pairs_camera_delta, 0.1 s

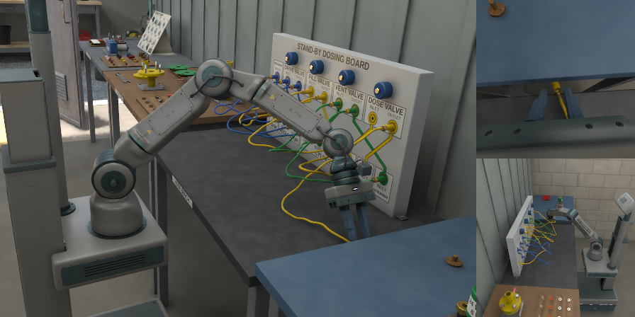R 289 181 1098, 20 97 -16, -91 12 -41, 28. Base. Camera 604, 4 -93 -37

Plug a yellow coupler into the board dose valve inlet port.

position x=+1 y=+21 z=-4 rotation rx=+0.0 ry=-0.7 rz=-0.3 | base forward=+0 left=+0 turn_left=+0.0
